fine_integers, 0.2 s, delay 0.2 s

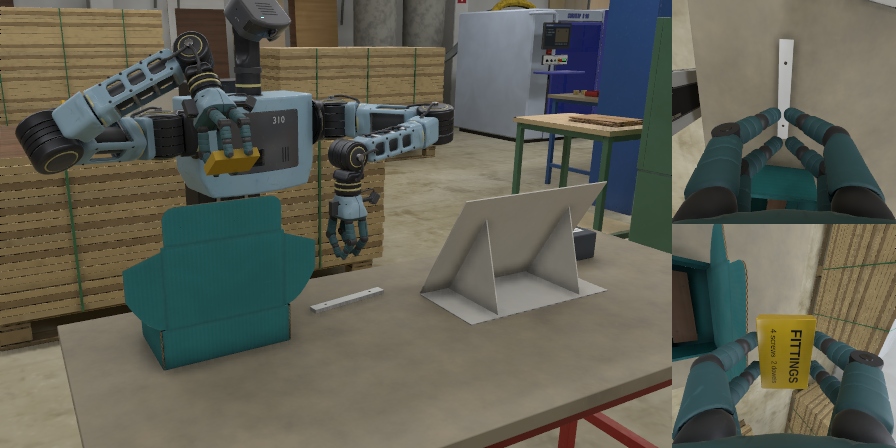R 419 -253 1186, 62 -3 -79, 79 0 62, 49, tips 19 -31 131, 19 34 131, -19 33 131, -19 -32 131. L 339 76 926, 0 0 -100, 100 1 0, 2, tips 19 7 131, 19 -11 131, -19 -9 131, -19 9 131. Base. Camera 1400 -777 1388, -76 59 -28, 61 79 0
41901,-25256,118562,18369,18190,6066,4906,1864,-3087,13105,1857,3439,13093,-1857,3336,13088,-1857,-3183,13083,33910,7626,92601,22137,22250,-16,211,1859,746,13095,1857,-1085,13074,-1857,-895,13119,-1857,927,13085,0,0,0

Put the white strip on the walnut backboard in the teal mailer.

41882,-25252,118573,18374,18192,6065,3403,1863,-2070,12953,1857,1671,12741,-1857,1583,12719,-1857,-1615,12739,33895,7834,88705,22337,22059,-14,5482,1858,3589,13143,1857,-3585,13074,-1857,-3595,13119,-1857,3627,13085,-11,3,1
